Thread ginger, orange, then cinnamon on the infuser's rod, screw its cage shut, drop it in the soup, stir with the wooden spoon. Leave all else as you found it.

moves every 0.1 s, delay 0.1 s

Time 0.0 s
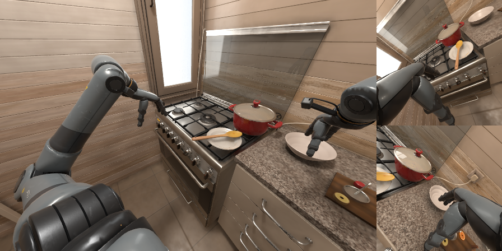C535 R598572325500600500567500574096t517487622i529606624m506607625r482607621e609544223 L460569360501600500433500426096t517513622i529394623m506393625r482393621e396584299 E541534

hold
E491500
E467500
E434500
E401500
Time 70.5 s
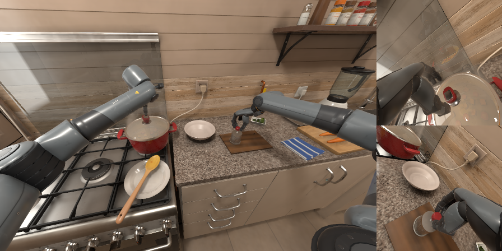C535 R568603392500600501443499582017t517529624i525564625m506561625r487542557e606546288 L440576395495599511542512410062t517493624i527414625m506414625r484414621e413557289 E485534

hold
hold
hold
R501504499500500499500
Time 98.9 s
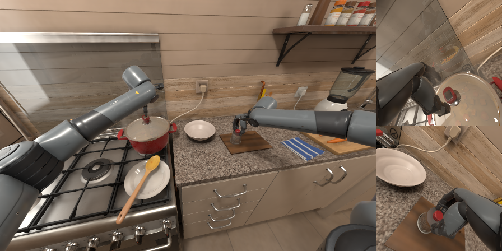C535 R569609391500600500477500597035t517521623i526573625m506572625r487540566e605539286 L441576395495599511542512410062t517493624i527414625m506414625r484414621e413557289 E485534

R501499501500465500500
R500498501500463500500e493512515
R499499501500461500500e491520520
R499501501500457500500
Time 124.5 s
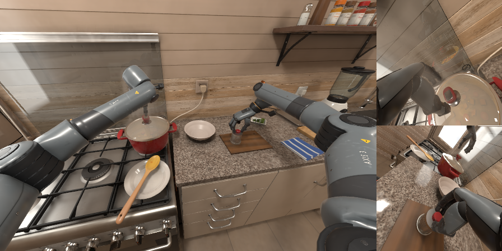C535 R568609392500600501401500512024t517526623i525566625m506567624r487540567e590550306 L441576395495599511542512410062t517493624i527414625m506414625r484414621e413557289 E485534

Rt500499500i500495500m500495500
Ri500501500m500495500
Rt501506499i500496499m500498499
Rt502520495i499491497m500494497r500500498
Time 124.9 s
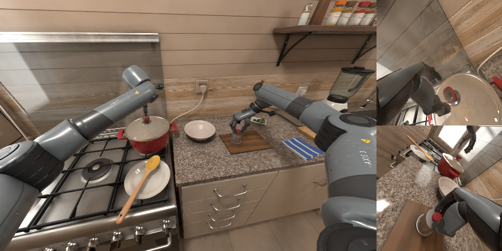C535 R568609392500600501401500512021t516525623i525564625m506561625r487540567e590550306 L441576395495599511542512410062t517493624i527414625m506414625r484414621e413557289 E485534

Rt503525492i499488496m500492495r500500497
Rt502522493r500500497
R499500500t503523493i499487496m500490496r500500497
R499502500r500500497
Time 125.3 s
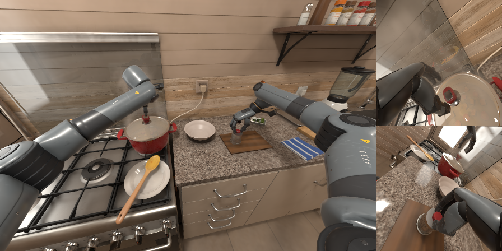C535 R568609392500600501401500512017t516529623i525563625m506561624r487540564e590550306 L440576395495599511542512410062t517493624i527414625m506414625r484414621e413557289 E485534

R500503500500505500500r500500497
R500503499500524500500t503523492r500500497
R501503499500543500500t504526490i499485495m500489495r500500497
R501503498500546500500t505529489i499484494m500488495
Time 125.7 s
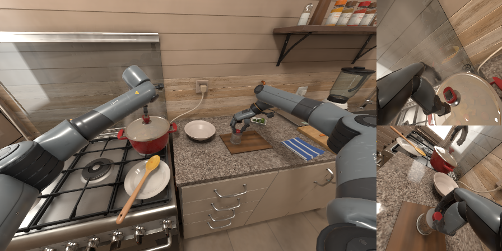C535 R569609392500600501406500535016t516529623i525563625m506560624r487540560e595549302 L441576395495599511542512410062t517493624i527414625m506414625r484414621e413557289 E485534

R502504498500543500500t505530488i499483494m500487494r500501498e519480472
R500504499500540500500
R500504499500537501500r500501499
R500504498500535501500
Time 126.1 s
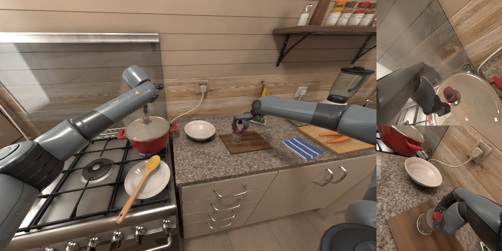C534 R569609392501600500446500584016t515529623i525563625m506560624r487541557e604541290 L441576395495599511542512410062t517493624i527414625m506414625r484414621e413557289 E485534

R500504498500535500500t506530488r500501499
R499503499500537500500
R499503499500538500500
R499503499500542500500
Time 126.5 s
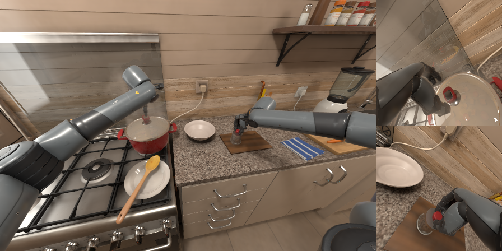C534 R569609392499600500497500600016t516529623i525563625m506560624r487542556e606540286 L441576395495599511542512410062t517493624i527414625m506414625r484414621e413557289 E485534

R499503499500549500500
R499503499500553499500e480504528
R499503500500554499500
R499503500499554499500
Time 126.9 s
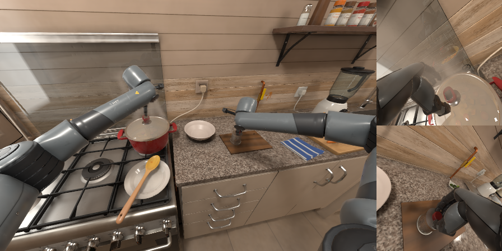C534 R569609392499600501565500576016t516529623i525563625m506560624r486542556e601542293 L440576395495599511542512410062t517493624i527414625m506414625r484414621e413557289 E485534

R499503500499554500500e464507535
R499503500499554500500e458503534
R499502500499554499500
R499502500499554499500
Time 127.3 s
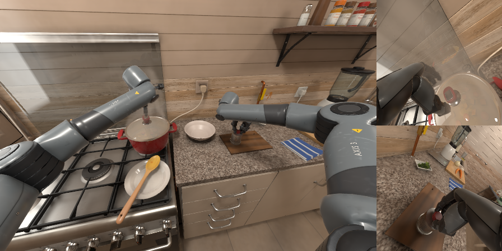C534 R568609392499600502600501505016t516529623i525563625m506560624r486542556e587544308 L441576395495599511542512410062t517493624i527414625m506414625r484414621e413557289 E485534

R498502500499552500500
R499501499499542500500
R499499499499522500500
R499498499t503517495i499490497m500493497
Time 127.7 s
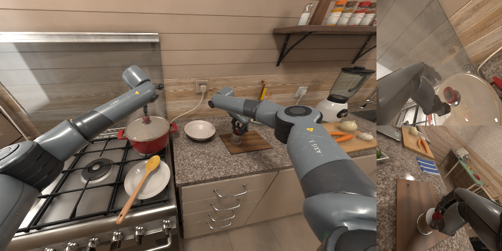C535 R568609391500600501581501442016t516529623i525563625m506560624r486542556e569550317 L441577395495599511542512410062t517493624i527414625m506414625r484414621e413557289 E485534

Rt500502500i500499500m500499500
Rt500499500i500501500m500501500
Rt500499500i500502500m500501500
R500499500t500499499m500502499
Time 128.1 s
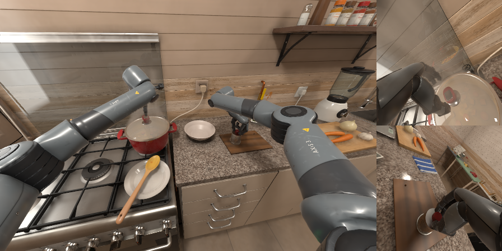C535 R568609391500600501580501441020t516527623i525565625m506562624r486542556e566551318 L440576395495599511542512410062t517493624i527414625m506414625r484414621e413557289 E485534

Rt500498500i500502500m500502500
Rt500493500i501507500m500510500r500499503
Rt500494500m500510500r500498506
Rt501497500m500507500r500498506
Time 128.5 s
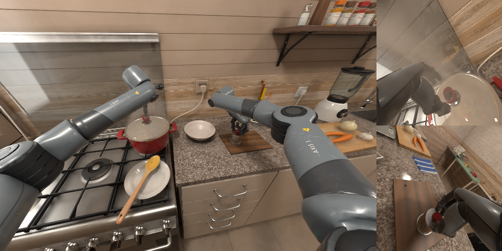C535 R568609391500600501580501441030t516522623i526570625m506568624r487541558e566551318 L441576395495599511542512410062t517493624i527414625m506414625r484414621e413557289 E485534

Rr500499506
R500500500500491500500r500500504e506490498
R501500500500472500500r500500503e524479489
R501500498500456500500
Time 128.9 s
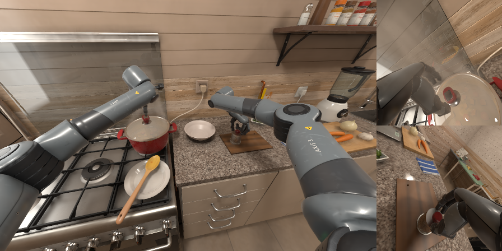C535 R568609392500600501587500450035t517521623i526573625m506573624r487540565e568549317 L441577394495599511542512410062t517493624i527414625m506414625r484414621e413557289 E485534

R501500497500449500500r500500501
R501500498500448500500
R501500500500448501500
R500500500500447501500
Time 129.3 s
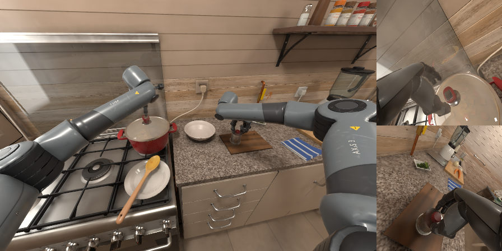C535 R568609391500600500597500525035t517521623i526573625m506573624r487540566e585542308 L441576395495599511542512410062t517493624i527414625m506414625r484414621e413557289 E485534

R500500500501447501500
R500500500501447501500
R501499500501446501500
R501500501500449500500e517495475
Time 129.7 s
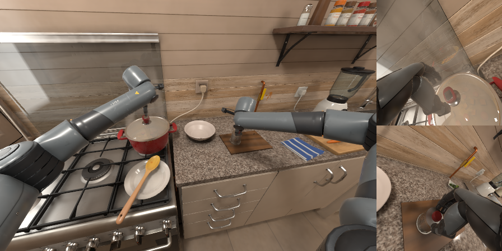C535 R568609391500600500549500587035t517521623i526573625m506573624r487540566e600541294 L440577395495599511542512410062t517493624i527414625m506414625r484414621e413557289 E485534

R501500502501456501500
R500499502501461501500
R501499501500463501500
R502500501500465501500
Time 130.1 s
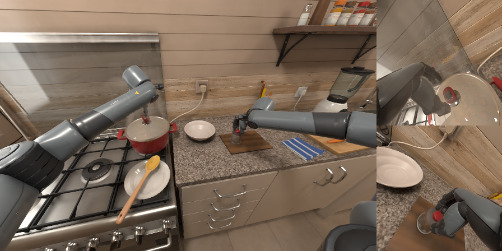C535 R568609391501600500485500599035t517521623i526573625m506573624r487540566e605539286 L441577395495599511542512410062t517493624i527414625m506414625r484414621e413557289 E485534

R501500502500466500500
R500499502500465500500
R499499501500462500500e492515517
R499499501500459500500
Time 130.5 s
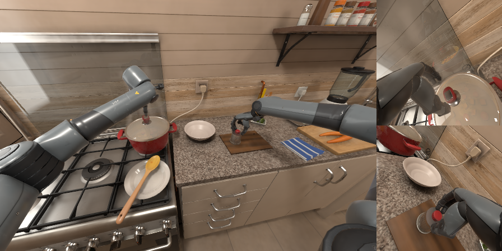C535 R569609392500600501437500577035t517521623i526573625m506573624r487540566e604540289 L441576395495599511542512410062t517493624i527414625m506414625r484414621e413557289 E485534

R499500500500455500500
R499499501500451500500
R499500500499461500500
R499501499499481500500
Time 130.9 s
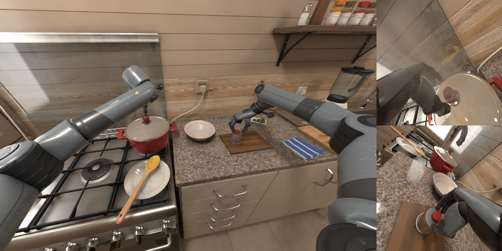C535 R568609392499600502402499521035t517521623i526573625m506573624r487540566e595549301 L440576395495599511542512410062t517493624i527414625m506414625r484414621e412557289 E485534

hold
hold
hold
hold
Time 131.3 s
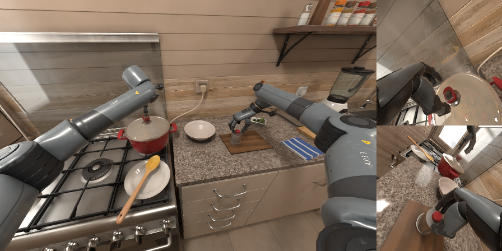C534 R568609392499600501401499511035t517521623i526573625m506573624r487540566e590551306 L440576395495599511542512410062t517493624i527414625m506414625r484414621e412557289 E485534

hold
hold
hold
R500500499t500502500i500496499m500498500
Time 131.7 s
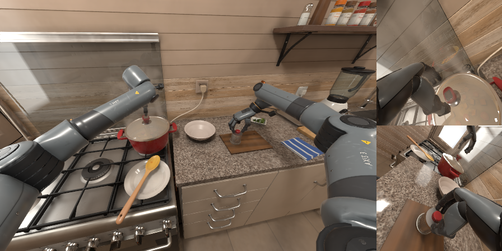C535 R568609392500600501401500511035t517521623i526573625m506573624r487540566e591551305 L441576395495599511542512410062t517493624i527414625m506414625r484414621e413557289 E485534

Rt500504500i499494499m500496500
Rt500504500
Rt500504500i500496500m500496500
R500500500t500503500i500497500m500496500
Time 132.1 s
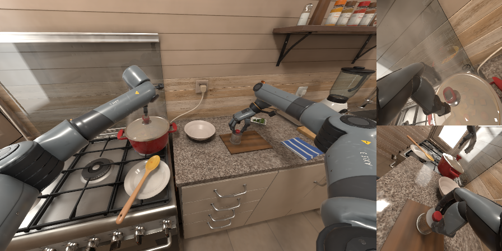C535 R568609392500600501401500511027t517525623i525567624m506569624r487540566e591551305 L441576395495599511542512410062t517493624i527414625m506414625r484414621e413557289 E485534

Rt500503500i500497500m500496500
Rt500503500i500502500m500496500
Rt500504500m500496500
Rt500499500m500496500
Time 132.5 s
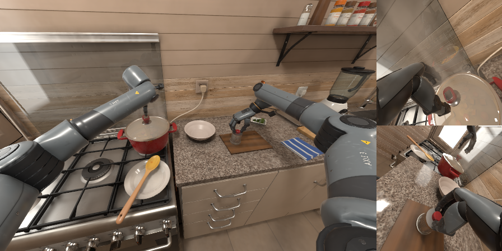C535 R568609392500600501401500511021t517527623i525567624m506564624r487540566e591551306 L441576395495599511542512410062t517493624i527414625m506414625r484414621e413557289 E485534

Rt500499500m500501500
Rt501509498i500496500m500497499r500500499
Rt501516496i499493498m500494497r500500497
hold
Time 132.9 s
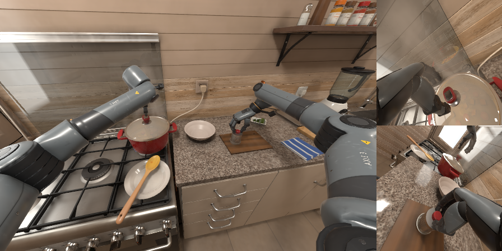C535 R568609392500600501401500511019t517529623i525567624m506563624r487540566e591551306 L441576395495599511542512410062t517493624i527414625m506414625r484414621e413557289 E485534

R500502500t501515496i499492498m500493497r500500497
R499503500500503500500t502518494i499491498m500492497r500500497
R500503499500517500500t502519493i499490497m500491496r500500497
R500503499499532500500t503523492i499489497m500490496r500500497
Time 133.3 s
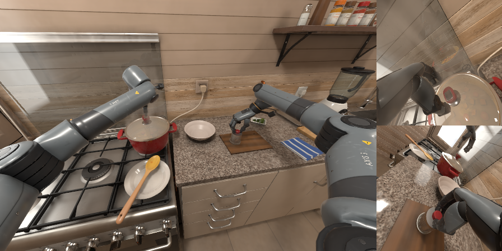C535 R568609392500600501401500516016t516531623i525566624m506561624r487540562e591551305 L441576395495599511542512410062t517493624i527414625m506414625r484414621e413557289 E485534

R501503499499540500500t504525490i499487496m500488495r500500497
R501503499500541500500t505527489i499486496m500487494
R501504498500540500500r500501498
R500504499500538500500
